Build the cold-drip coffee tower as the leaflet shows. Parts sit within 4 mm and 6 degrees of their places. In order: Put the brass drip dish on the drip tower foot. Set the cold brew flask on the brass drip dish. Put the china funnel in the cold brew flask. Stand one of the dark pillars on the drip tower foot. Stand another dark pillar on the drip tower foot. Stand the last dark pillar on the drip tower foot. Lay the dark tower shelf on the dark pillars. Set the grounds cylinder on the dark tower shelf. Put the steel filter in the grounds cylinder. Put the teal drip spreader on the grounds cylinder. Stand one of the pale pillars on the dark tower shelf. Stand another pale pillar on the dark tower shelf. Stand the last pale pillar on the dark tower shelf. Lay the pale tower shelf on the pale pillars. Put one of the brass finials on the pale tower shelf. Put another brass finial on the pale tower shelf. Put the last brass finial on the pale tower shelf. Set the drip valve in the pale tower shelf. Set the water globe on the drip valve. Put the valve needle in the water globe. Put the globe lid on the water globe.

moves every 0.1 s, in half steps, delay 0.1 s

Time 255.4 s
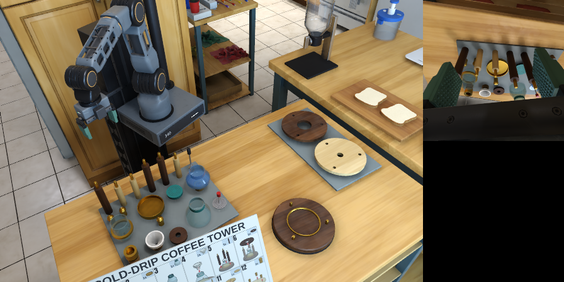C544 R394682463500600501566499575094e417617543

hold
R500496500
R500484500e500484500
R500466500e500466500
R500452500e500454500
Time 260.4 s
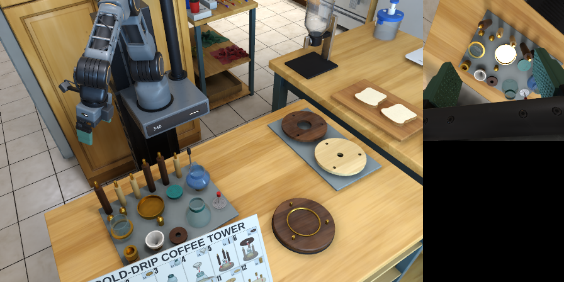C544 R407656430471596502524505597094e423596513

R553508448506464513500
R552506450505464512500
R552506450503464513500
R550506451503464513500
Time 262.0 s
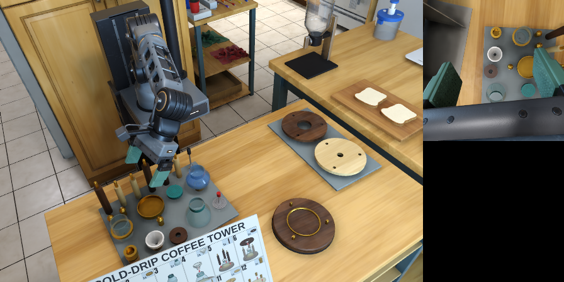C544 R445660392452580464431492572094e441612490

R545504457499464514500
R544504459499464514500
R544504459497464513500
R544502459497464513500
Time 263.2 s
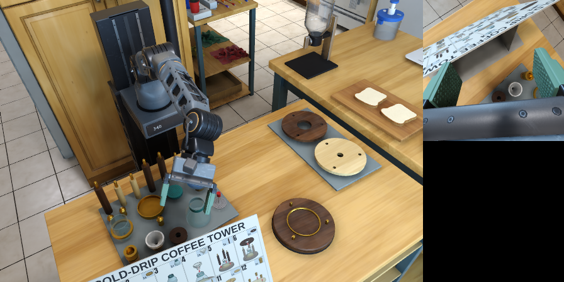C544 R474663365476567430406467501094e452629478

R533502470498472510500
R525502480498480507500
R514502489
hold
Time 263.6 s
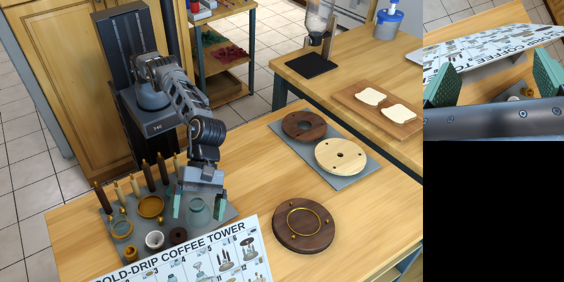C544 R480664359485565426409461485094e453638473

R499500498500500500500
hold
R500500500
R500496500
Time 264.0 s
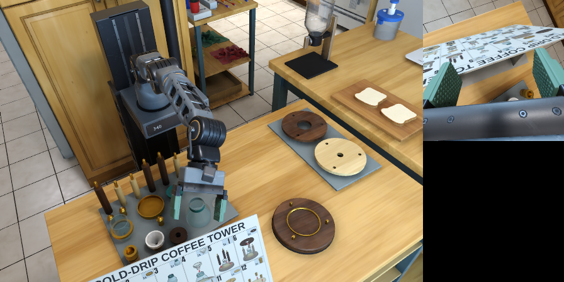C544 R480663359485565426409461484094e454640473

R502476499494498499500
R500458500487496497460
R492460506486502493460
R481478515490512490460
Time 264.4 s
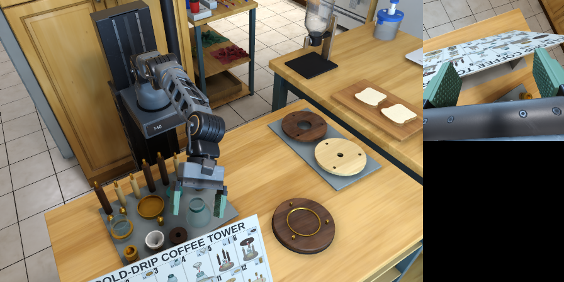C544 R480658359487561422409462485093e453637474

R472510523495522488460
R467534530499530486460
R464548535500534484460
R464550535502534483462
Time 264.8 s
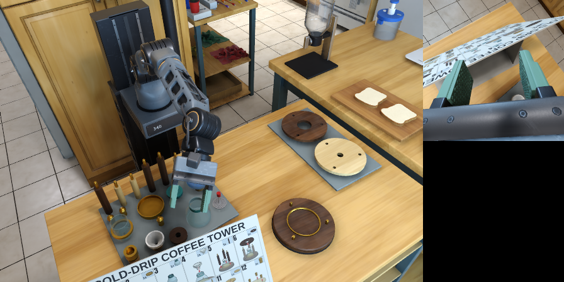C544 R474661364479560423405470503058e451627479

R463548533502534483500
R463548533502534483500
R463548533503534485500
R464550535503534485500
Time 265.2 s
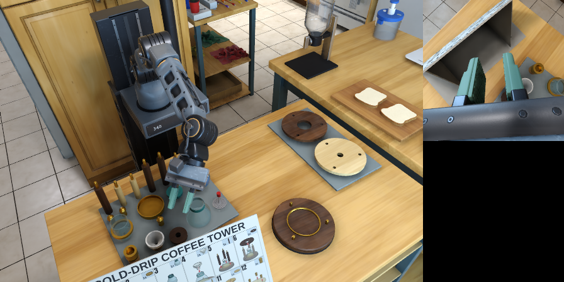C544 R467671371469563429405481525024e449623482

R464550535502534483500
R464550535500534484500
R462548536501536486500
R462550536503536487500
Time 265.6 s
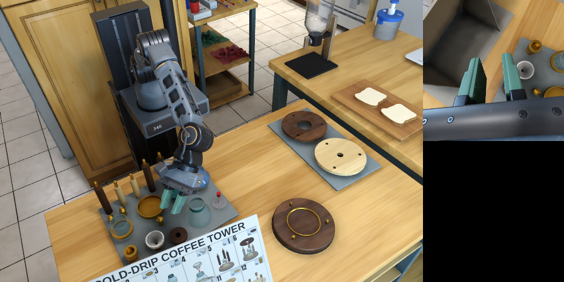C544 R459681378460568439413491548024e448621483

R464552538503536487500
R464552538501534489500
R462552536501534489500
R461552537502536490500
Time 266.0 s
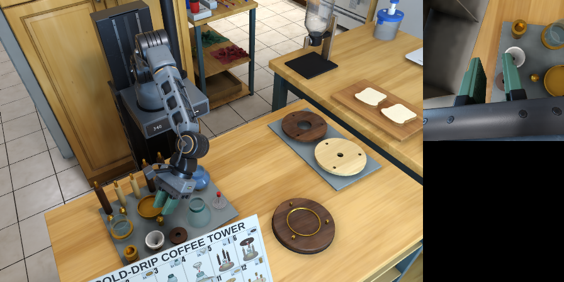C544 R452692386452572450427498568024e447621482

R462552539504538492500
R462552539504536492500
R462554539502536493500
R461554540502536493500
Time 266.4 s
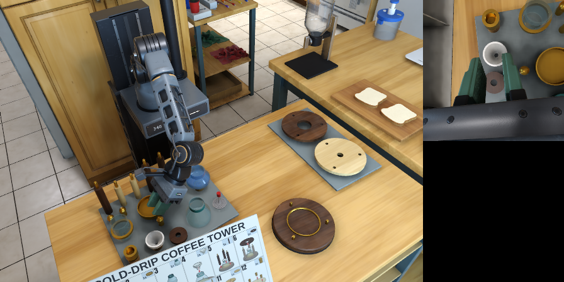C544 R444703394445576465447501585024e446622480

R461554540503536495500
R461554540503538495500
R461554540503538495500
R463554541503536495500
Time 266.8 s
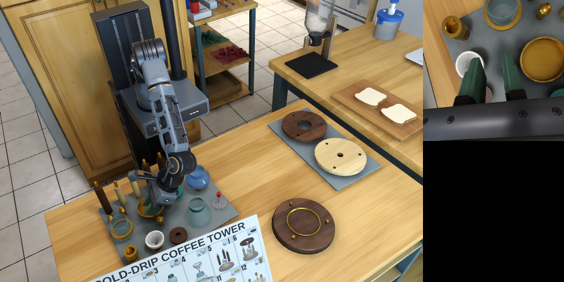C544 R436713402441579480468501595024e444625478

R463552541503536495500
R467550538502534496500
R473540530502528496500
R481528521500518497500
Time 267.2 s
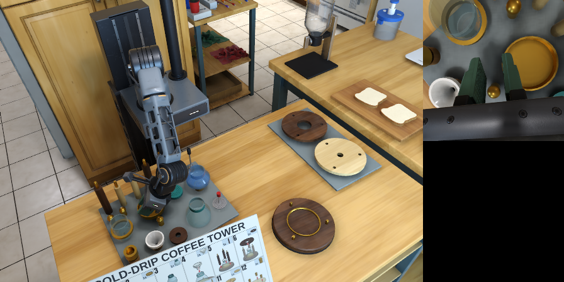C544 R428725411441581498496500600024e442629474

R490512510500510497500
hold
hold
R502524499
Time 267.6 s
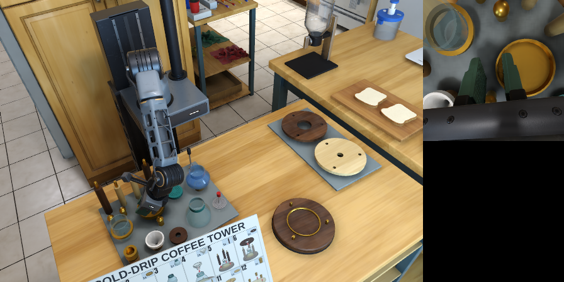C544 R426727413443582502503499600024e440630473

R503546500
R503554500
R500540500
R500524500
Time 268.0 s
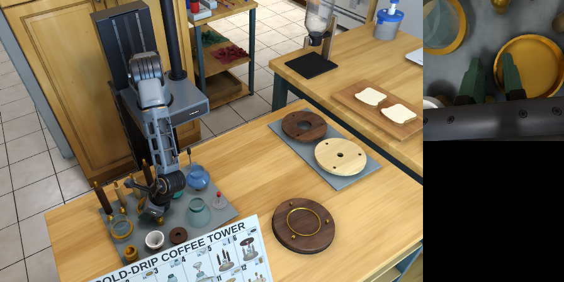C544 R427735413443582502503499600024e441635471

hold
hold
R500500500500500500476
hold
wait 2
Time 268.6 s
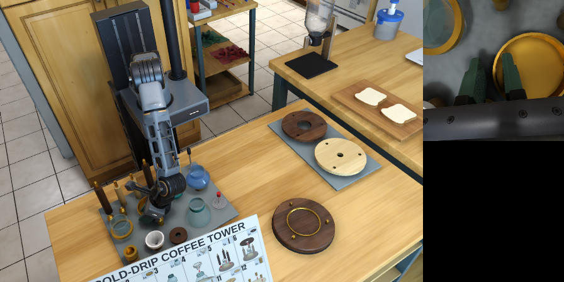C544 R427737413443582502503499600024e441637470

hold
hold
hold
hold
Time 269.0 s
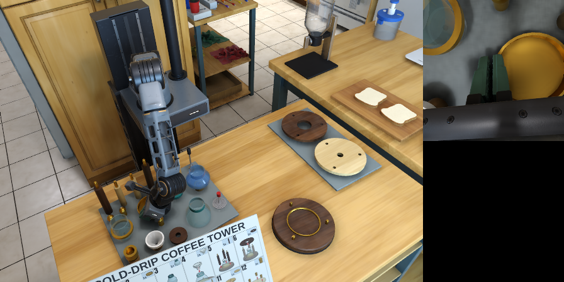C544 R427737413443582502503499600004e441637470

hold
hold
R501484502
R501468502
R500460500
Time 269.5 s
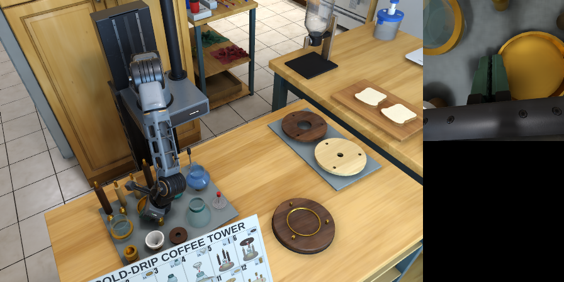C544 R427737413443582502503499600003e441636470

R500466500
R500478500
hold
R500498500501500502500
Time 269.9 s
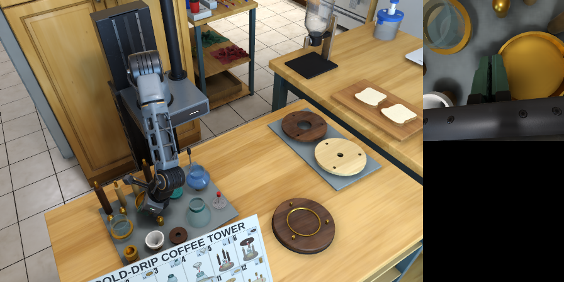C544 R427730413443582502503500600003e441632472

hold
hold
R500476500
R500452500500502500500
